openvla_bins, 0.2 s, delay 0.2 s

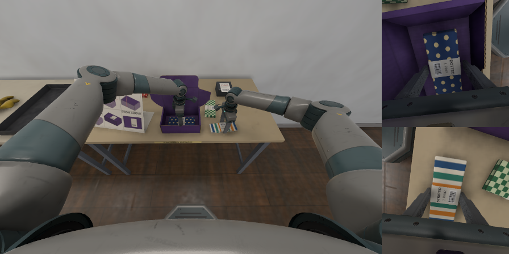R 217 -2 850, 0 61 79, -12 -79 60, 74. L -62 -40 854, 0 61 79, 1 79 -61, 93. Base. Head 0 52. Camera 686, 0 -61 -79

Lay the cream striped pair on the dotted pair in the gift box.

123 113 110 128 128 128 145 122 111 105 128 128 128 185 128 128 128 128 128
